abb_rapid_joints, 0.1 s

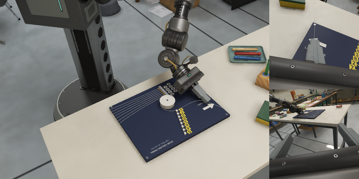R joints 34 43 -22 129 -48 12 -108, 439 -92 953, 14 99 -7, 99 -14 1, 110. L joints 48 101 -83 110 -15 -61 -46, 371 783 809, 43 79 -44, 88 -48 0, 0. Torso joints 578. Camera 1109 834 1573, -66 -30 -69, -33 94 -9
T_ROB_R: MoveAbsJ [33.8,42.8,-21.9,129.3,-48.2,11.7,-108.3], vmax, fine, tool0;
T_ROB_R: g_MoveTo 110.0;
T_ROB_L: MoveAbsJ [47.5,101.1,-82.8,110.3,-14.7,-60.7,-45.5], vmax, fine, tool0;
T_ROB_L: g_MoveTo 0.0;
Set_torso [578.3];

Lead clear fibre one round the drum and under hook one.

T_ROB_R: MoveAbsJ [33.8,42.7,-21.9,129.2,-48.2,11.7,-108.3], vmax, fine, tool0;
T_ROB_L: MoveAbsJ [53.2,95.4,-79.0,105.2,-37.0,-64.3,-30.7], vmax, fine, tool0;
